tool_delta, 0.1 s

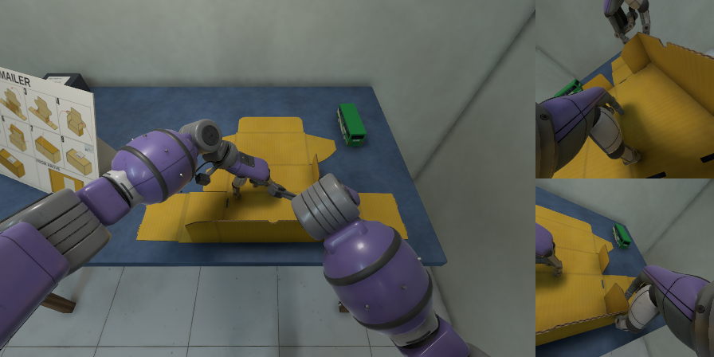R 124 495 279, -3 100 0, 62 1 79, 16, tips 15 25 123, 16 67 124, 7 44 71, -10 41 63. L -34 567 395, 0 100 1, -99 0 -10, 50, tips 17 -3 124, 15 -92 125, 6 -44 74, -10 -40 66. Base. Head 0 52. Camera 583, 0 79 62, 100 0 0

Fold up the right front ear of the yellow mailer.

R500502505503493490484t502521494i502479493m500500498r500500497 L503503512500501500504t501502500i500496500m500500499r500501500
